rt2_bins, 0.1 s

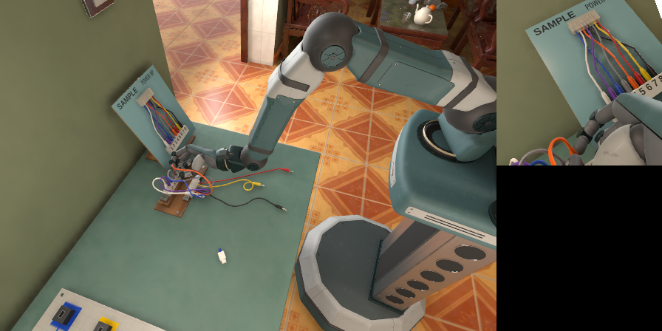R 688 262 60, 50 80 -33, 85 -52 3, 0, tips 20 36 107, 20 54 108, 7 45 62. Base. Camera 291 617 704, 26 -57 -78, -91 -42 1

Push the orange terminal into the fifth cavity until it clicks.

0 128 128 128 127 129 128 255 128 128 128 128 128 128 128 128 128 128 128 128
